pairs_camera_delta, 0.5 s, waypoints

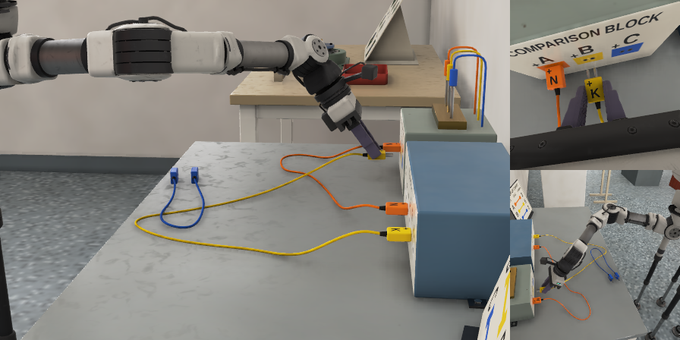R 230 -40 1527, 59 79 14, -14 27 -95, 24. Camera 452, -2 -96 -28

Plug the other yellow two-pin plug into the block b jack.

position x=+14 y=+0 z=-2 rotation rx=+0.0 ry=-0.2 rz=-0.1 grip=-24
